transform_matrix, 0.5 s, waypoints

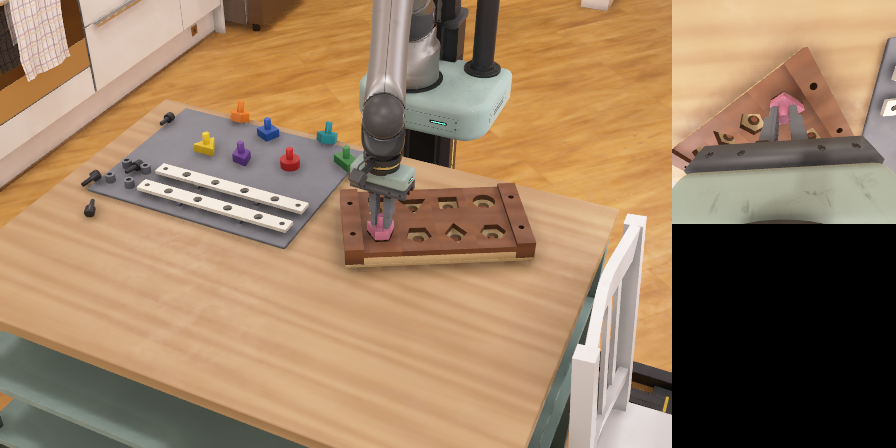R 605 171 77, 0 0 -100, -4 -100 0, 14. Camera 1871 694 1098, -72 -35 -60, -43 90 -1
matrix: 0.999 -0.037 0.002 0.605 -0.037 -0.999 0.000 0.171 0.002 0.000 -1.000 0.077; gripper: 0.014

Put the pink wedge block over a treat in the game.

matrix: 0.999 -0.037 0.002 0.605 -0.037 -0.999 0.000 0.171 0.002 0.000 -1.000 0.064; gripper: 0.000
